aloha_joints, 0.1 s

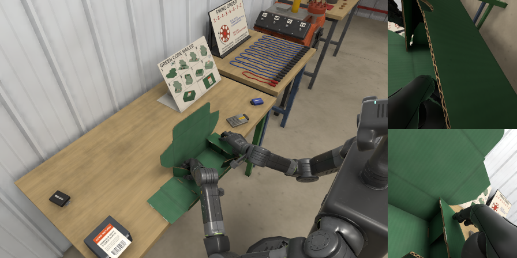R joints 29 7 -40 114 -34 -94 48, 517 -113 871, 40 -19 -90, 84 -32 44, 96, tips -1 -14 120, 20 104 125, 4 106 125, -13 107 122, -28 104 102. L joints 45 23 -44 95 28 -62 -42, 598 92 820, 62 28 -74, -31 94 10, 0, tips 15 -37 124, 21 -50 125, 5 -48 124, -12 -44 120, -27 -48 109. Torso joints 248. Base. Camera 152 605 1796, 43 -56 -71, -79 -61 0
[0.781, 0.393, -0.763, 1.659, 0.496, -1.077, -0.730, 0.00, 0.015, -0.037, 0.124, 0.021, -0.050, 0.125, 0.005, -0.048, 0.124, -0.012, -0.044, 0.120, -0.027, -0.048, 0.109, 0.506, 0.117, -0.692, 1.990, -0.588, -1.639, 0.846, 1.00, -0.001, -0.014, 0.120, 0.020, 0.104, 0.125, 0.004, 0.106, 0.125, -0.013, 0.107, 0.122, -0.028, 0.104, 0.102, 0.248, 0.000, 0.000, 0.000]

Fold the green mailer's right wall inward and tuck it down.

[0.771, 0.388, -0.772, 1.650, 0.501, -1.075, -0.727, 0.00, 0.021, -0.077, 0.101, 0.018, -0.026, 0.113, 0.005, -0.040, 0.119, -0.011, -0.042, 0.119, -0.027, -0.048, 0.108, 0.478, 0.219, -0.658, 2.097, -0.430, -1.572, 0.841, 0.93, 0.026, -0.008, 0.123, 0.022, 0.109, 0.123, 0.004, 0.106, 0.125, -0.013, 0.107, 0.122, -0.028, 0.105, 0.102, 0.247, 0.000, 0.000, 0.001]
